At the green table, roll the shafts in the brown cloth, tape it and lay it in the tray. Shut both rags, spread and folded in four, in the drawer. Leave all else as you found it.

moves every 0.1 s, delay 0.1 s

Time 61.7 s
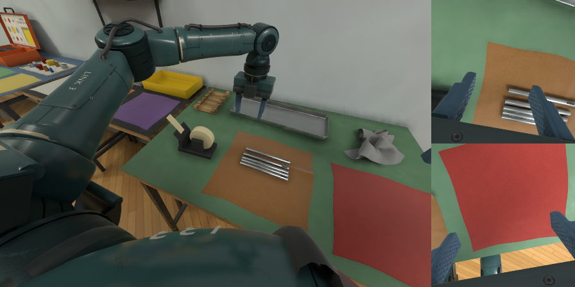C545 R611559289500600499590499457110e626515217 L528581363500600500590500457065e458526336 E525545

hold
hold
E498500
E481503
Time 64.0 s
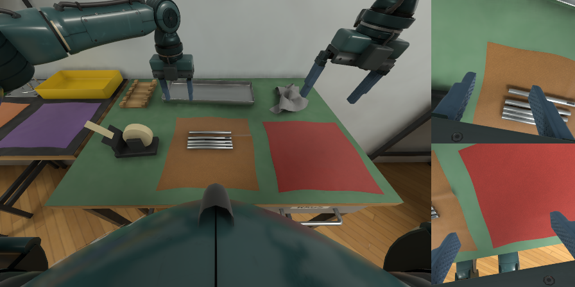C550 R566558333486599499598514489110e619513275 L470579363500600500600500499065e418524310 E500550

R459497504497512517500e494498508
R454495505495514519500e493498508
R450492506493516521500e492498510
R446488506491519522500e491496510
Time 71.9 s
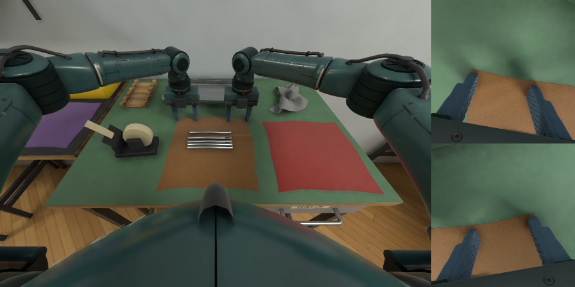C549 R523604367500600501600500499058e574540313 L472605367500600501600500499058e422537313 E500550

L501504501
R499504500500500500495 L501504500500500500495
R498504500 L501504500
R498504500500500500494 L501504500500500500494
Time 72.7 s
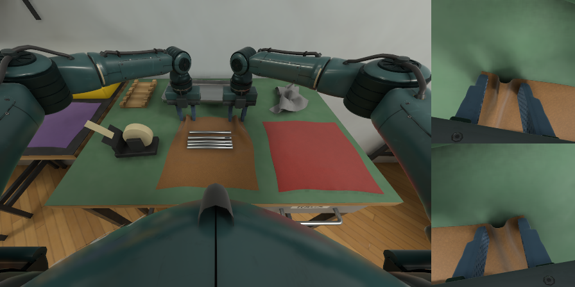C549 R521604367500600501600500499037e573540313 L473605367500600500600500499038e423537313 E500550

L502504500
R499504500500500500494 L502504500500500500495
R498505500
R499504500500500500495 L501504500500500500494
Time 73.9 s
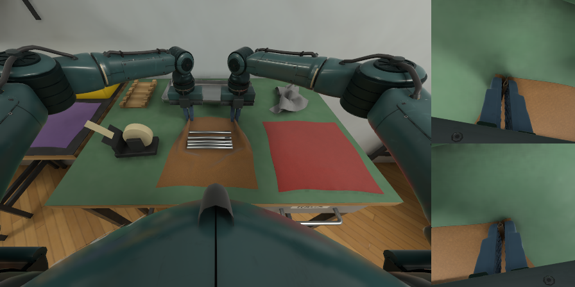C549 R519604367500600501600500499006e571540314 L475605367500600501600500499006e424537314 E500550

hold
R500504500 L500504500
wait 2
R500505500499500500500
hold
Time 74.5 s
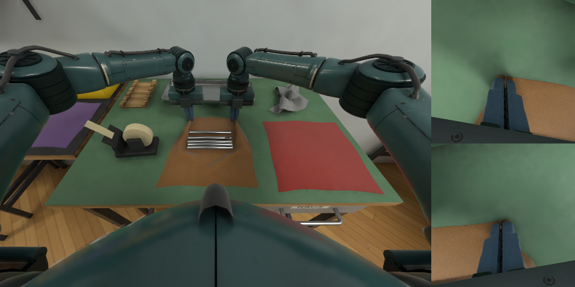C549 R519604367500600501600500500002e571540314 L476605367500600500600500499002e425537314 E500550

hold
R500502499500500500500 L500502500
R500500498 L500499499501500500500
R501494496501500500500 L500494496502499500500
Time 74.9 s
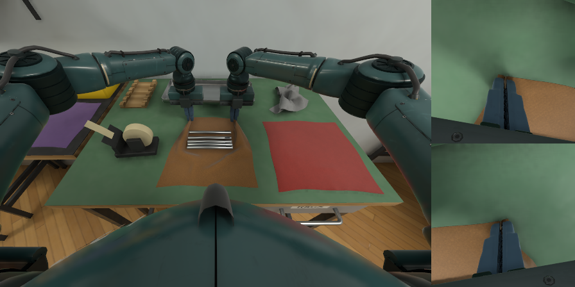C549 R519604366500600501600500500002e572540313 L476605367500600500600500499002e424537313 E500550

R500488494502501500500 L499488495502499501500
R500485493504501500500 L500486493503500501500
R501487492504500500500 L500486491505500500500
R500488490505500500500 L499488490505500500500
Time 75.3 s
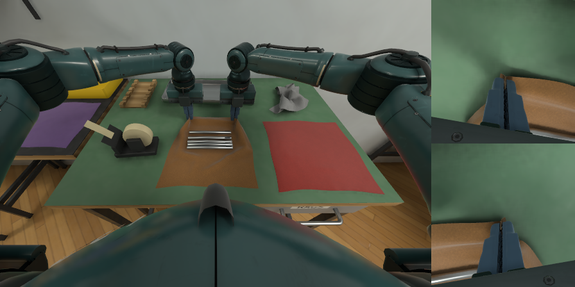C550 R519599364500600505600500499002e576537312 L476600364500600505600501499002e420533312 E500550

R500488489506500500500 L500489489505500500500
R500490488506500500500 L500489489506500500500
R501490488506500500500 L500490488506500500500
R500491488506500500500 L499491487506500500500
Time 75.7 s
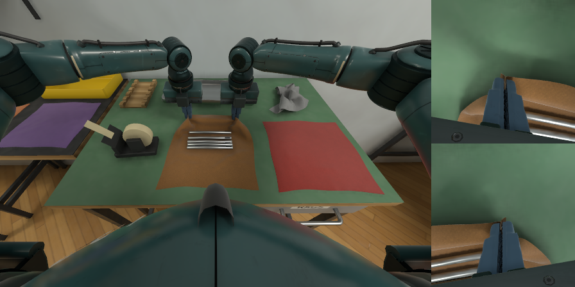C550 R519594359500599514600500499002e582533310 L476595360500599514600500500002e414529309 E500550

R500492487506500499500e510489495 L500493487507500500500e488488493
R501493486506500499500 L500494486507500500500e489489493
R501494486507500500500 L500494485507500500500
R501496486507500500500 L499495486507500500500
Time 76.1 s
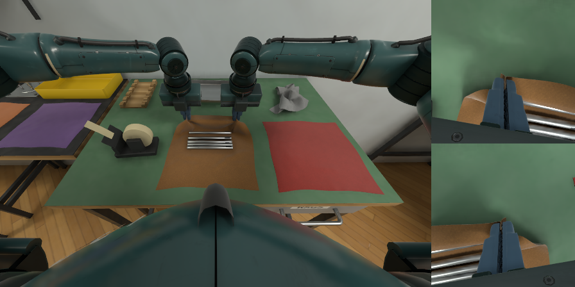C549 R519591353500597523600500499002e586530308 L476592354500597524600500500002e409526307 E500550

R500496486507500500500 L499496486507500501500
R500496486507500500500 L499496486506500501500
R501496487506500500500 L500496487506500500500
R501497490504500500500 L500497490504500500500
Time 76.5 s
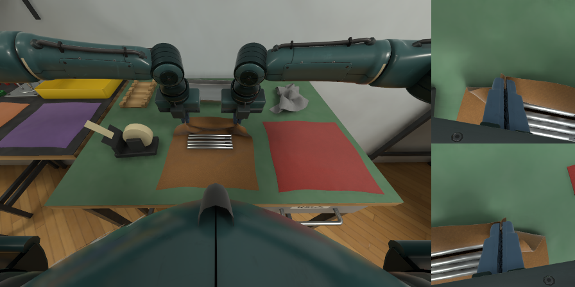C550 R518589347500594534600500499002e590528306 L476590347500594534600500499002e406524304 E500550

R500498494503501499500 L500498494503500500500
R500499497
R500500499500500500500 L499500499
hold
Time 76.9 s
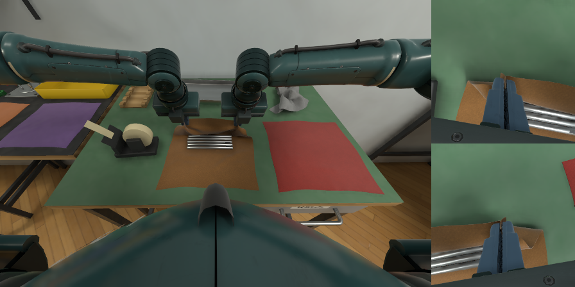C550 R519588344501593537600500499002e590527306 L476589345500593537600500499002e405523304 E500550

hold
hold
hold
hold
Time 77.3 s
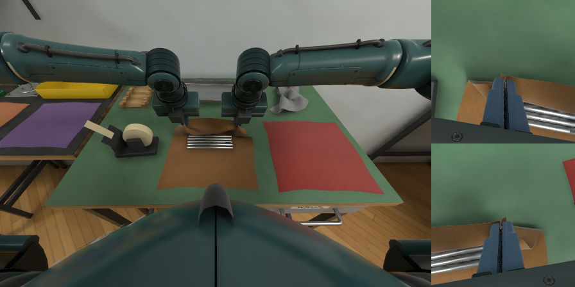C550 R518588344500593537600500499002e590527306 L476589345500593537600500499002e405523304 E500550

hold
hold
hold
hold
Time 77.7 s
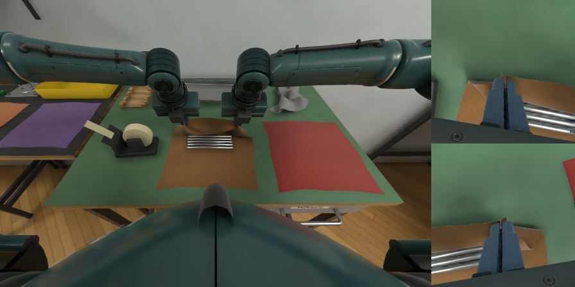C550 R518588344500593537600500499002e590527306 L476589345500593537600500499002e405523304 E500550

hold
hold
hold
hold
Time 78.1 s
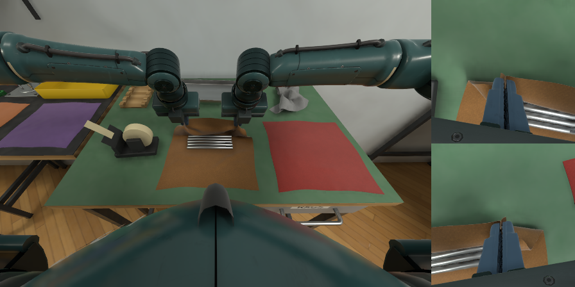C550 R518588344500593537600500499002e590527306 L476589345500593537600500499002e405523304 E500550

R500500498502500500500 L500501498501500500500
R500501496504500500500 L500501496503500500500
R500502493506500499500 L500502493507500501500
R500502491508500499500 L499503491509500501500
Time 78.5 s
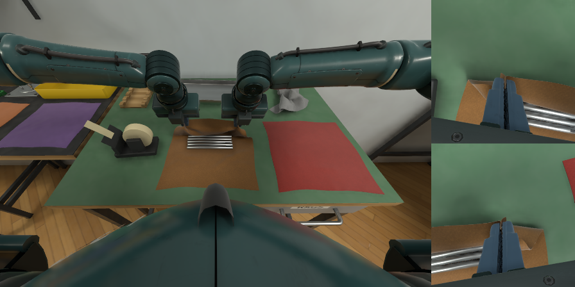C550 R518589343500591541600500499002e591527306 L476589344500592540600500499002e404523303 E500550

R500503489510500500500 L499503489510500500500
R500503488511500500500e500499500 L499503489510500500500
R500503488511500500500e498498501 L500504489511500500500
R501503489511500500500 L500504488511500500500
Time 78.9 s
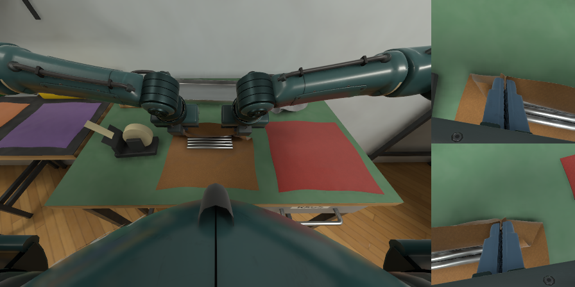C550 R518590338500584554600500499002e591527306 L476591339500584554600500499002e404524303 E500550

R501505489511500499500 L500505488511500501500
R500506489510500499500 L500506489510500501500
R500506489510500500500 L499506490510500500500
R500506490510500500500 L499507490510500500500
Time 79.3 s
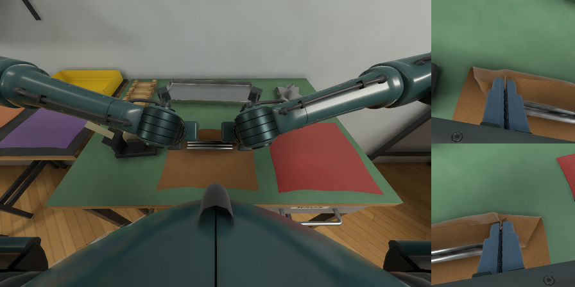C550 R518592334501575567600500499002e588530307 L476593334500575567600500499002e405528305 E500550

R500508490510500500500 L500508490510500500500e510507507
R501509491509501500500 L500508490509500500500e512509507
R501508491509501500500 L500508491509500501500
R500507491508500500500 L499507492508500501500
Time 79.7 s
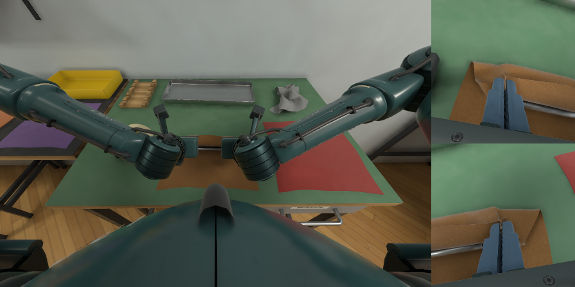C550 R518596330501564577600500499002e584535310 L476596330501564577600500499002e410532308 E500550

R500505493506500500500 L500505493506500500500
R500503496504500500500 L500503495504500500500
L500502498502500500500
hold
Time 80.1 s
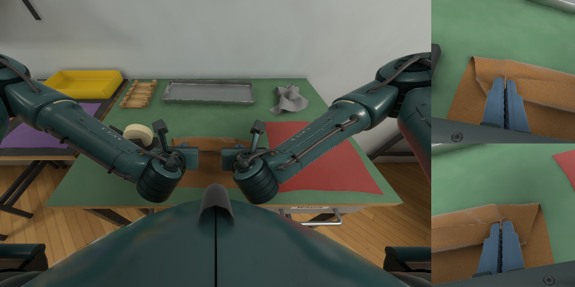C550 R518598327500558582600500499002e581538311 L476598328501558582600500499002e412536309 E500550

hold
hold
hold
hold
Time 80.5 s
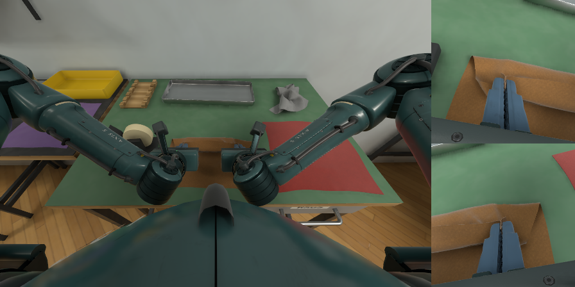C550 R518598327500558582600500499002e581538311 L476599328501558582600500499002e412536309 E500550

hold
R501500499
hold
hold
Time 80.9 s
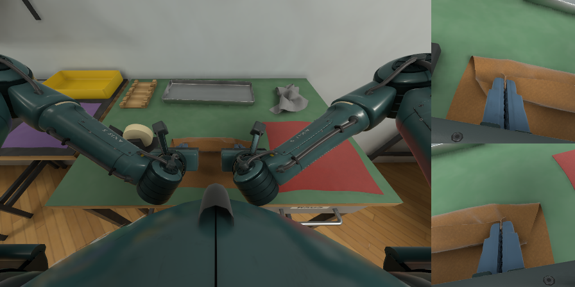C550 R518598327500558582600500499002e581538311 L476599328501558582600500499002e412536309 E500550

hold
hold
hold
R500500500501500500510 L499500500500500500510
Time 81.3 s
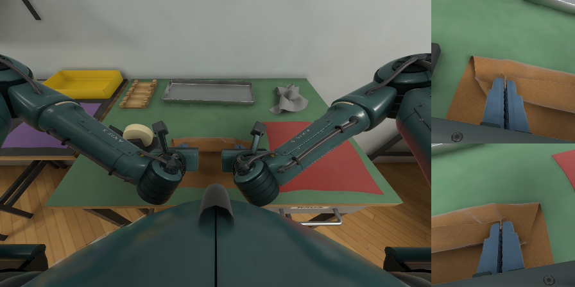C550 R518598327500558582600500499002e581538311 L476599328501558582600500499002e412536309 E500550

R500500500501500500504 L499500500500500500504
R500500500500500499504 L500500500500500500503
L500500499
R500500500500500500509 L500500499500500500515
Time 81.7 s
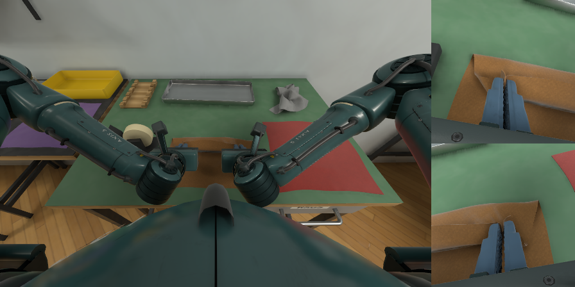C550 R518598327501557582600499499010e581538311 L475599328501558582600500499008e412536309 E500550

R501500499
R501500499500501500508 L499500499500500500509
R501498498498501500500e500495500 L499499498499499500500
R502496496496500500508 L498496496496499500508
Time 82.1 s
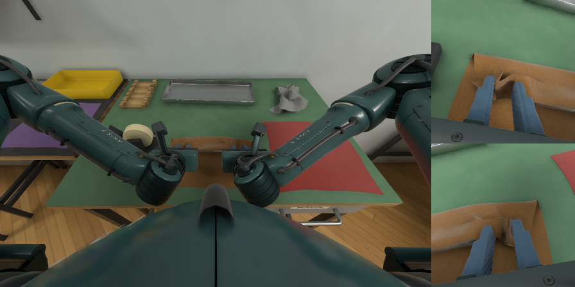C550 R519598326502558582600499499027e581537311 L475599327501558582600500499027e412536309 E500550

R503492494493500500500 L497493493493500500500
R504491492491500500506 L496490492491501500506
R504490492489500500500 L496489492489500500500e486483491
R505490492488500500504 L496490492487500500504e486481489
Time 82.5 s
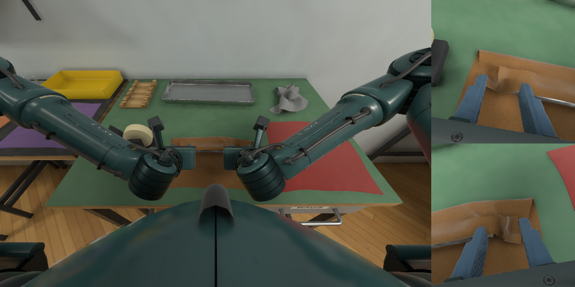C550 R520594323501566575600500499041e586533309 L474595324500566575600500499041e407530306 E500550

R505489493487500500500 L496490493486500500500
R504489493486500500503e515485491 L495489493486500500503
R504489493485500500500 L495489493486500500500
R504489493485500500504 L496489493485500500504
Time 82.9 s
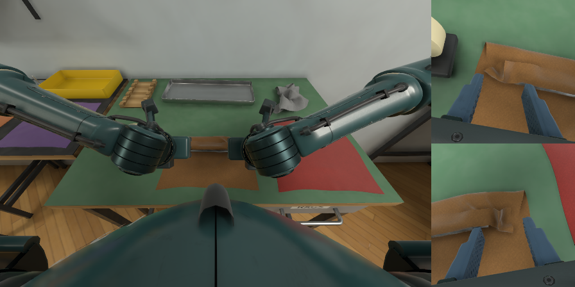C550 R522589320501580560600500499048e593527305 L472590321500580560600500499048e400524301 E500550

R504489493485500500500 L496489493485500500500
R504488493485500500503 L496488493485500500503
R504489493485500500500 L496489492485499500500
R504489493486500500500 L496489492486500500500
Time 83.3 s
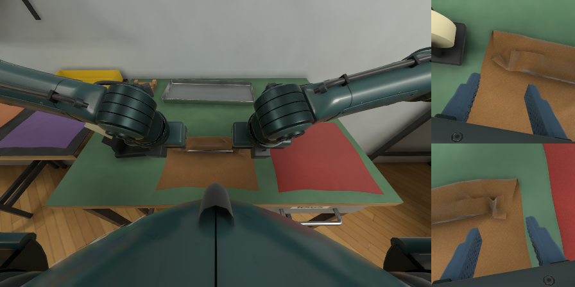C550 R524584317501591541600500499055e598525301 L470585318500591541600500499055e396520297 E500550

R503491494489500500500 L497491494488500500500
R502494496492500500500 L498494496492500500500
R501497498 L499497498496500500500
hold
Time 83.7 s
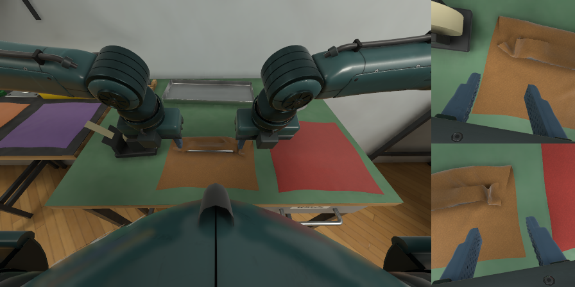C550 R525581315500596527600500499055e599524300 L469582316500596526600500499055e394520295 E500550

hold
hold
R499501502499498499500 L501500502500502501500
R499501504499495499504 L501501504499506501504
